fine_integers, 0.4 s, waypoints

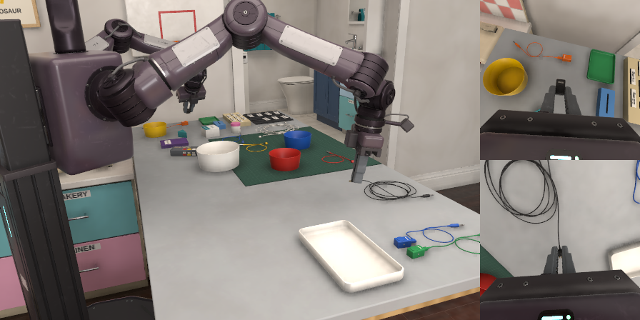R 489 -541 70, -10 11 -99, -70 -72 -1, 7. L 637 350 101, 19 58 -79, 95 -31 0, 17. Base. Camera -326 -1000 448, 64 69 -34, 72 -69 -5
48937,-54092,6959,-28453,11578,2110,693,63745,34964,10060,-21485,-15668,-7340,1692,0,0,0

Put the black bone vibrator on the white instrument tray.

48782,-48841,10950,-26808,14723,2096,42,61711,26790,14155,-25381,-10834,-8635,0,-2,-7,-1
